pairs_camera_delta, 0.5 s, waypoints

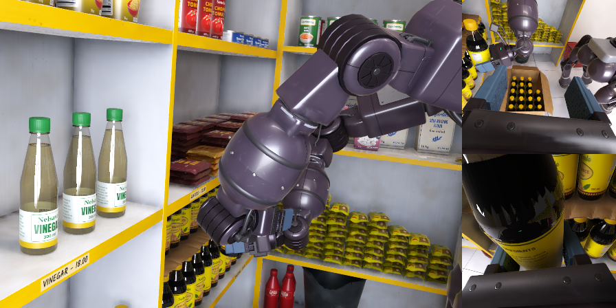R -3 229 1290, -99 14 7, 5 -19 98, 54. L 72 120 989, 50 4 87, 85 17 -50, 82. Camera 1012, 8 -98 -18

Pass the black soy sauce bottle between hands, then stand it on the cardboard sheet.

R: position x=-71 y=+1 z=+20 grip=-10 | L: position x=+0 y=-1 z=+1 rotation rx=-0.1 ry=+0.0 rz=-0.1
